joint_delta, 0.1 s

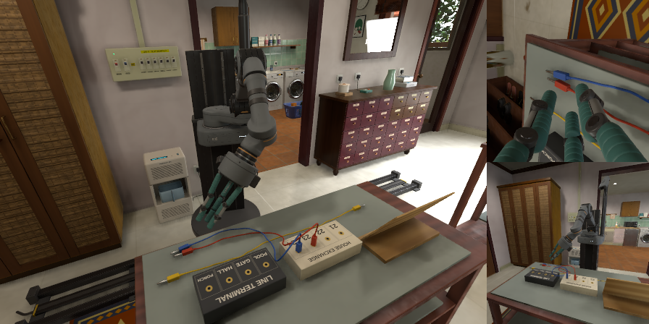R joints -45 46 45 96 -78 48 -29, 642 -82 87, 23 -61 -76, -86 23 -45, 27. Torso joints 594. Base. Camera 1175 -50 521, -89 13 -44, 17 98 -4

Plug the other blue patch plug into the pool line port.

R477520556499368527550500 B500500500
